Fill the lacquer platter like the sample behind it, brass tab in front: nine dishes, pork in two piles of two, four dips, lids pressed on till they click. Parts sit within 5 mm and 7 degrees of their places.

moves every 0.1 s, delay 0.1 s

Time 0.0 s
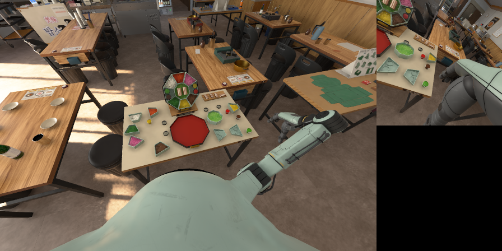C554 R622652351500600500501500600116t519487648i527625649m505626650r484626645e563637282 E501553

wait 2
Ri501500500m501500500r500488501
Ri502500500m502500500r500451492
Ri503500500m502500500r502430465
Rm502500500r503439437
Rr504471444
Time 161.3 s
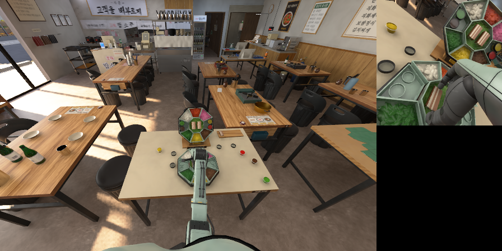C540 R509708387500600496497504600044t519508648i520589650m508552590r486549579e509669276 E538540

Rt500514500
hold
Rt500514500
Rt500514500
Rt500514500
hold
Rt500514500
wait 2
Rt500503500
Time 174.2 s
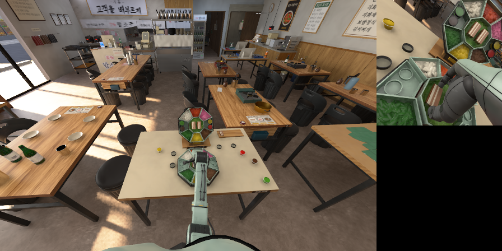C540 R512711386501600500497500600034t520520649i520593650m508553580r486550571e509670272 E538540

Rt500503500i500498500
Rt500499500i500501500
hold
Rt500498500i500501500
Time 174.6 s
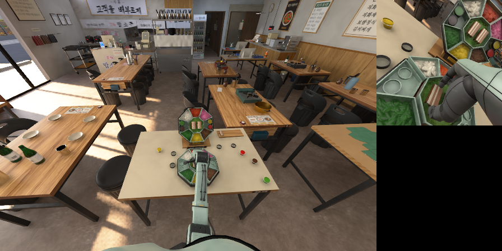C540 R512711386501600500497500600035t520520649i519594650m508553580r486550571e509670272 E538540

Ri500501500
Rt500498500i500502500
Rt500495500i500505500m500500501r500500501
Rm500499505r500499504
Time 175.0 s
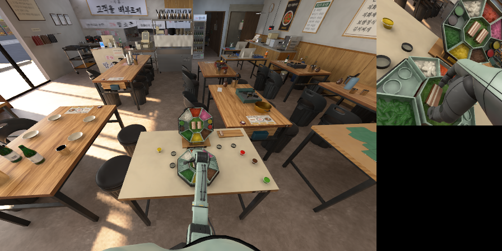C540 R512711386501600500497500600038t520518649i519596650m508553580r486550571e509670272 E538540

Rm500499506r500499506
Rm500500507r500499506
Rm500500505r500499504
Rr500499503
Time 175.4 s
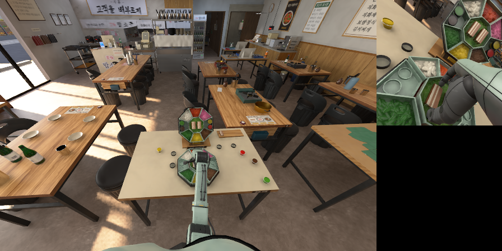C540 R512711386501600500497500600044t520514649i519599650m508552587r486549578e509670272 E538540

hold
Rm500500501
hold
R500498500
R500494500
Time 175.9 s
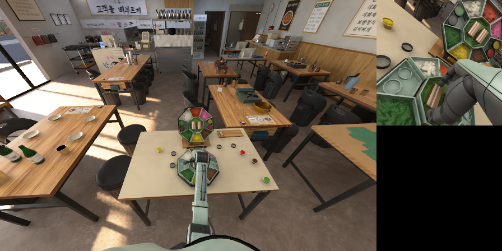C540 R512710386501600500497500600044t520513649i519599650m508552589r486548580e509670272 E538540

R500488500
R500482499
R500483500
R500490500
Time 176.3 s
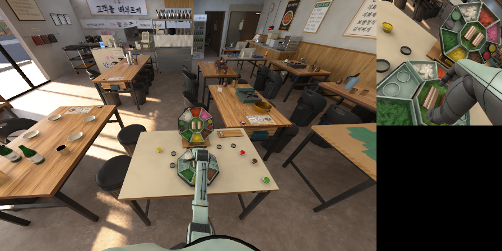C540 R512703386501600500497500600044t520513649i519599650m508552589r486548580e509669273 E538540

R506495499499503500500t499496500i500504500
R516494498500507500500t499494500i500505500
R521493498500509501500
R520495497500508500500t500497500
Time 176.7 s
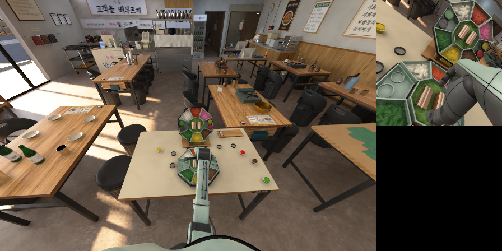C540 R519701385500600500508500600051t519508649i519604650m508552589r486548580e510669273 E538540

R514497498500506500500
R506499499
hold
hold
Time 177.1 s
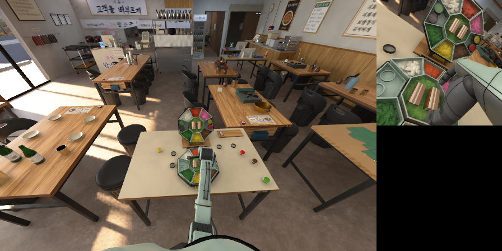C540 R521701385500600500511500599052t519508649i519604650m508552589r486548580e511669273 E538540

hold
B505500500
B514500499
B523500497
B532500495
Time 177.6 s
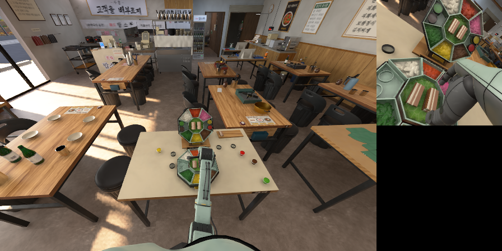C540 R522700385500600500511500599052t519508649i519604650m508552589r486548580e513669275 E538540

B540500493
R501500501 B547500493
B553500492
B557499491
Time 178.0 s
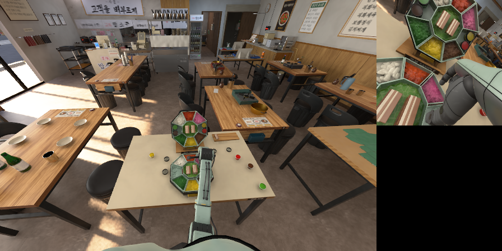C540 R521700385500600500511500599052t519508649i519604650m508552589r486548580e511669274 E538540

B559499490
B559499492
B558500493
B556500493
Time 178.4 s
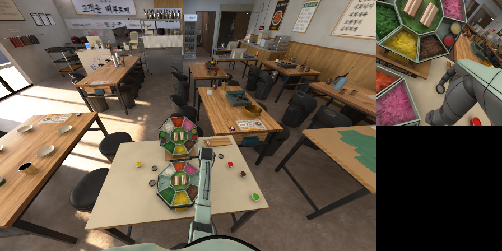C540 R521700385500600500511500599052t519508649i519604650m508552589r486548580e512669276 E538540

B552500492
B546500492
B539500494
B532500495
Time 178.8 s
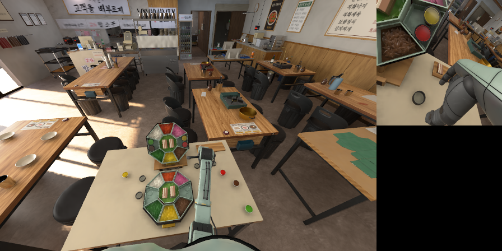C540 R521701385500600500511500599052t519508649i519604650m508552589r486548580e512669274 E538540

B523500497
B513500498
hold
hold
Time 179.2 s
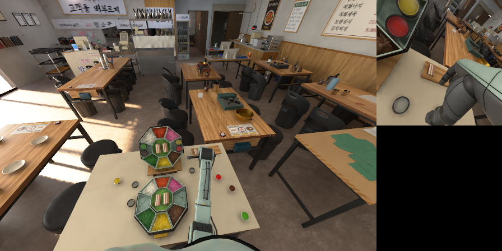C540 R521701385500600499511501599052t519508649i519604650m508552589r486548580e510669273 E538540

hold
hold
hold
hold
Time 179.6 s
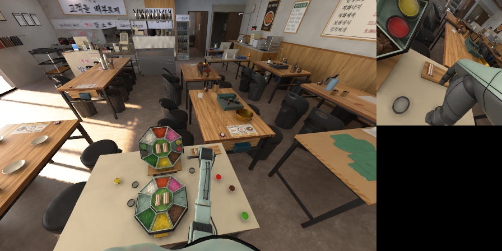C540 R521700385500600500511500599052t519508649i519604650m508552589r486548580e511669273 E538540

hold
R498498507500498500500
R496498517500496500500
R494499529500494500500
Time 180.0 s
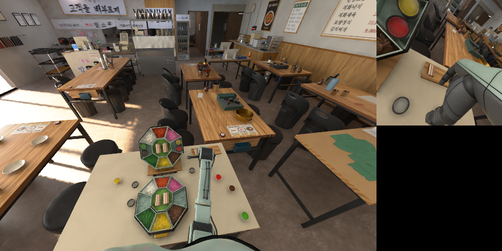C540 R520700389500600500508500600052t519508649i519604650m508552589r486548580e511668277 E538540

R492500537500492500500
R491499544501490500500
R490501547501489500500
R490502544501490500500
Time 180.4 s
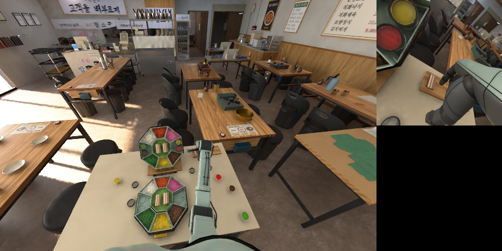C540 R517700404500600499496501600052t519508649i519604650m508552589r486548580e513659294 E538540

R492503537501491500500
R494503526501494500500
R496502516501497500500
R498501507502498500500
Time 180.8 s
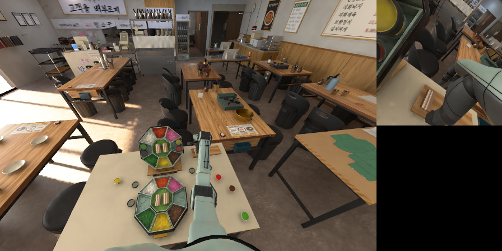C540 R514702418500600499484501599052t519508649i519604650m508552589r486548580e513650305 E538540

R500500502
hold
hold
hold
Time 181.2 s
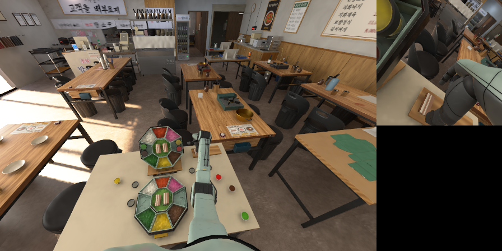C540 R514702420500600500483500599052t519508649i519604650m508552589r486548580e513650305 E538540

hold
hold
R501500500
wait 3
R501507500499500500500
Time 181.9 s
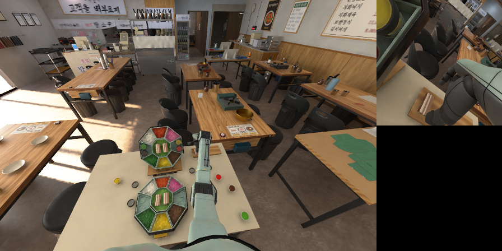C540 R514702420500600501483500599052t519508649i519604650m508552589r486548580e514650305 E538540

R503515499
R503520499
R501521500500499500500
R500520500
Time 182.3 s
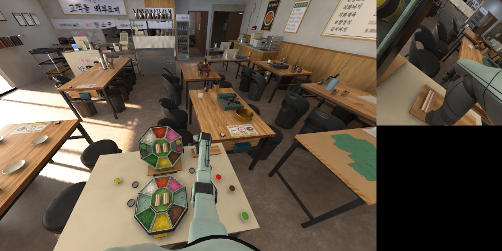C540 R515709420500600499483501599052t519508649i519604650m508552589r486548580e514650306 E538540

R500518500t500501500i500499500
R500516499t500505500i500496500
R500512500t500508500i500492500
R500508500t500511500i500490500
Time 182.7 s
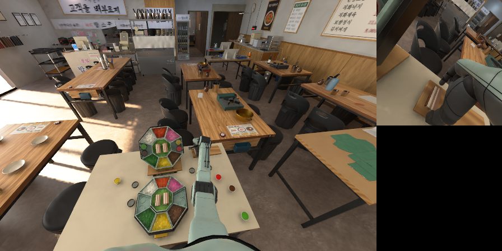C540 R515716419500600499482501598048t519510649i519602650m508552589r486548580e514649306 E538540

R500504500t500510500i500489500
Rt500500499i500498500
R500502499t501502499i501495499m500500497r500500497
Rm500499496r500500496
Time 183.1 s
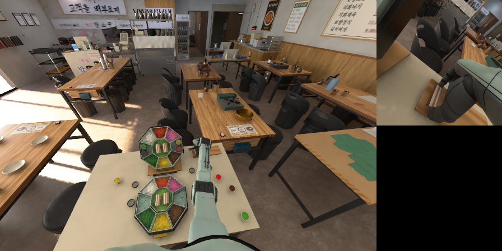C540 R515718420500600500482500598039t520516648i519595650m508552589r486548579e514649306 E538540

Rt500505500i501494500
Rm500500496r500500496
Rt499505500m500500496
Rt500505500i501494500r500501497
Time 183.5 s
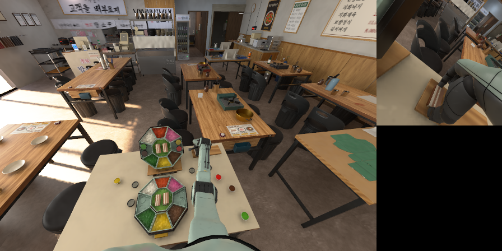C540 R515718420500600500482500598037t520518649i520594650m508552584r486548575e514649306 E538540

Rm500501497r500501498
Rr500501498
R500501499
R500497499
R500492499t500505499i500493499m500500499r500501499
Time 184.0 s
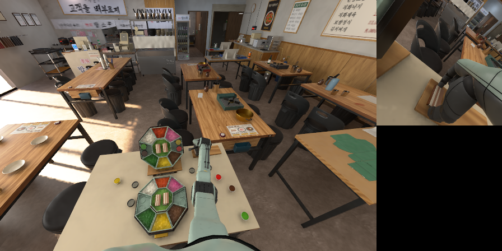C540 R515718420500600500482500598036t519519649i520593650m508553581r486550571e514649306 E538540

R500484501
R500479500
R500473500
R499471498
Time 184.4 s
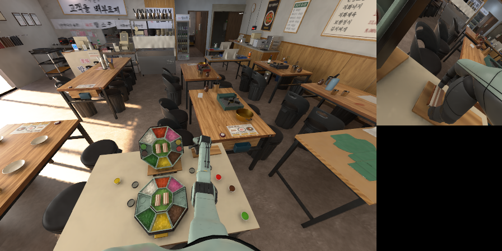C540 R515710419500600500482500598035t519519648i519591650m508553580r486550571e514650305 E538540

R498478491
R497488481
R495492469500501501500
R493493460
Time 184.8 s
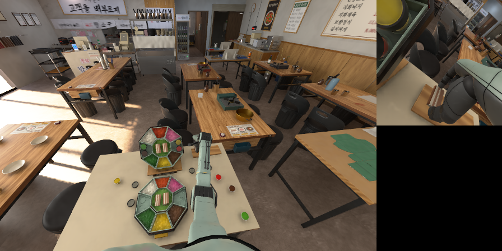C540 R513701411500600500483500599034t519519648i519591650m508553580r486551571e513656298 E538540

R492494453t501506500
R490494449499500500500
R487495447
R485495445498501500500
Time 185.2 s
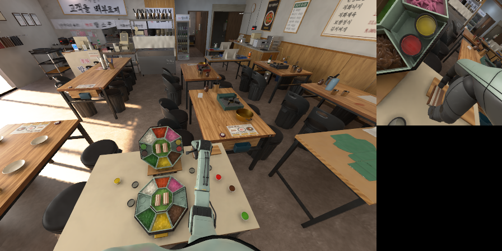C540 R510699393500600501483499599033t520520648i519591650m508553580r486550571e510667279 E538540

R480497445
R474499447
R469502450
R463505454
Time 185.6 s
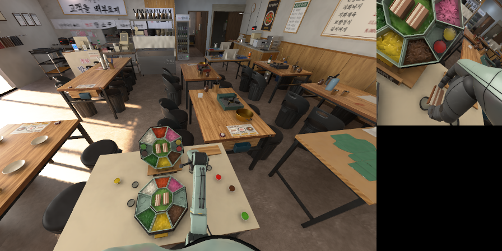C540 R500697369500600501485499599033t520521649i519591650m508553580r486550571e506673258 E538540

R458506458
R456506460
R455506461
R455505461499501501500
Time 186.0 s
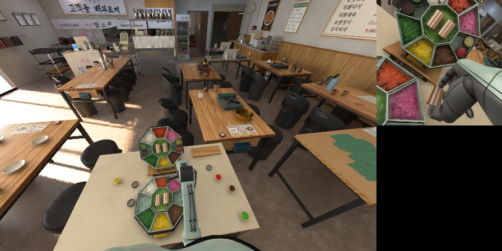C540 R482700351500600500485500599032t520521649i519591650m508553580r486550571e505675242 E538540

R457504461
R460503462
R463502465500500500500
R466502468500501500500t499504500
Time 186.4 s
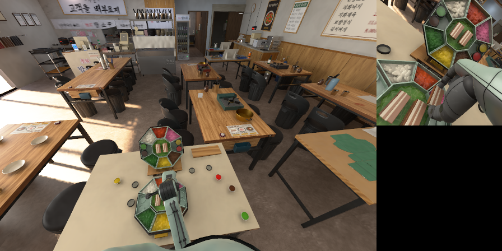C540 R464701334500600500486500599032t520521649i519591650m508553580r486550571e509675233 E538540

R473502474499501501500
R482501483
R490500490t500505499i501494499
R495500494
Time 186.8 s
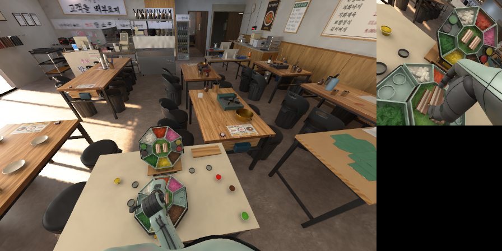C540 R453701324500600500487500599032t519521649i519590650m508553580r486550571e511675231 E538540

R498500497
R499500499
hold
hold
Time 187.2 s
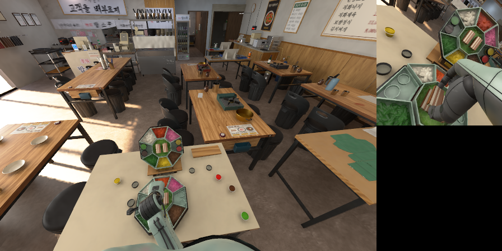C540 R452701323500600500487500599032t519521648i520590649m508553580r486550571e511675231 E538540

hold
hold
R498505501
R497510502
R498512501
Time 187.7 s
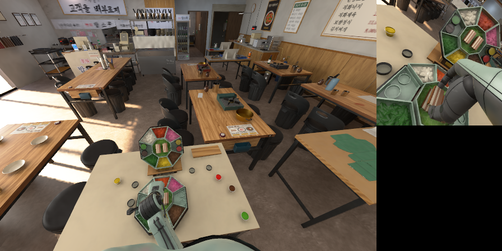C540 R452704323500600500487500599032t519521648i520590649m508553580r486550571e511675231 E538540

R500511500
R500509500
R500507500
R500505500
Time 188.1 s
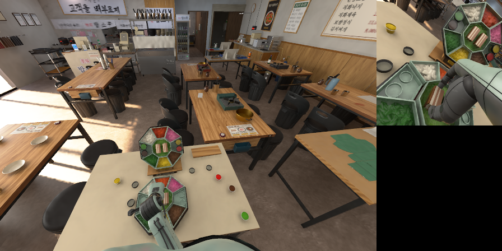C540 R451708323500600499487501599032t519521648i520590649m508553580r486550571e512675231 E538540

R500503500t501504500i500497500
Rt500501500i500499500
Rt500499500i500501500
hold
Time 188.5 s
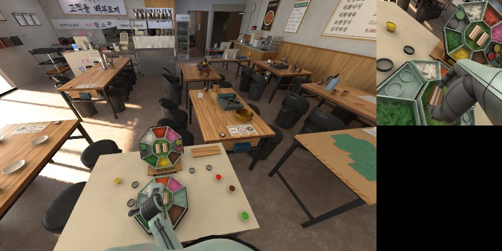C540 R451709323500600500487500599035t519519648i520592650m508553580r486550571e512675230 E538540

Rt500499500i500501500
Rt500499500
Rt500497500i500503500
Rt500492500i500507500m500500503r500499503
Ri500508500m500499506r500498506
Rt500495500m500500507r500499506
Rm500500506r500499505
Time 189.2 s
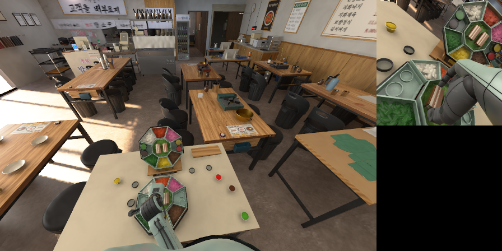C540 R451709323500600500487500599045t519512648i520599650m508552584r486549575e512675230 E538540

Rm500500504r500500503
Rr500500502
Rt500501500
Rr500500501
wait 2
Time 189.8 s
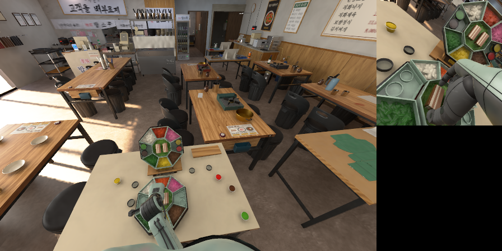C540 R451709323500600500487500599046t519512648i520600650m508552589r486549579e512675230 E538540

R500496500
R500491500
R500485500
R500482500
